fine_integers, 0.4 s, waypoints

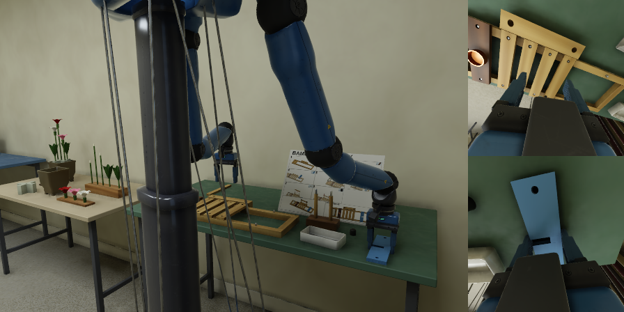R 514 -271 812, 0 0 -100, 31 -95 0, 58. L 379 381 955, 0 0 -100, 48 -88 0, 76. Base. Camera -507 -740 1306, 63 76 -17, 77 -64 -2
51400,-27119,81211,-31016,-4898,-65,5772,37922,38123,95529,-30420,-7829,-15,7640,0,0,0

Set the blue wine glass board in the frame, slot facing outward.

50933,-26553,83633,-30700,-6562,-55,4779,37907,38108,95540,-30420,-7829,-18,7640,14,7,1
